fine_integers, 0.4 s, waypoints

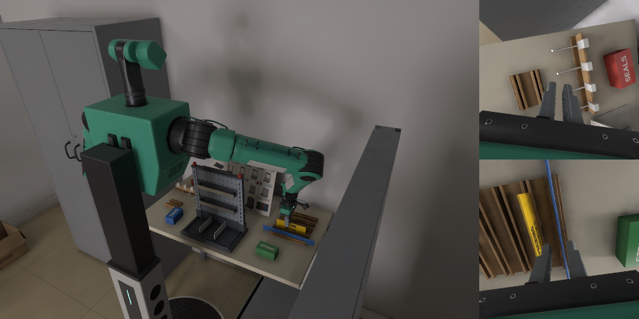R 486 -427 101, 0 0 -100, -100 -1 0, 22. L 487 308 146, 32 22 -92, 90 -38 22, 11. Base. Camera -706 -856 1149, 76 44 -48, 49 -87 -4
48623,-42735,10076,-22266,22098,13,2212,48707,30806,14649,25330,17483,6207,1056,0,0,0

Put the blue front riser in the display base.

48454,-42754,4896,-22228,22137,18,2212,48805,30759,14679,25330,17484,6205,1056,-2,2,-2
